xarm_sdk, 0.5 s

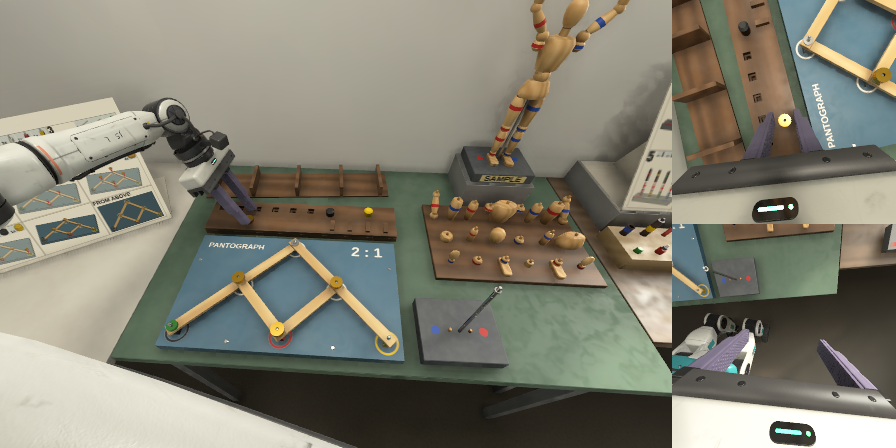R 280 -342 300, 0 0 -100, 0 -100 0, 128. L 532 361 56, 4 -37 -93, -99 -11 0, 35. Base. Head 16 50. Camera 144 21 564, 62 18 -76, 28 -96 0
right.set_servo_cartesian([280.0, -342.1, 299.9, 180.0, 0.0, 0.0])
right.set_gripper_position(850)
left.set_servo_cartesian([532.2, 360.9, 55.9, 179.9, -21.9, -83.7])
left.set_gripper_position(234)
base.move(0.0, 0.0, 0.0)
head.move(16.1, 49.8)

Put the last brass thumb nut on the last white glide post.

right.set_servo_cartesian([280.1, -342.0, 299.6, 180.0, 0.0, 0.0])
left.set_servo_cartesian([532.1, 360.6, 42.1, 179.9, -21.8, -83.7])
base.move(0.2, 0.0, 0.0)
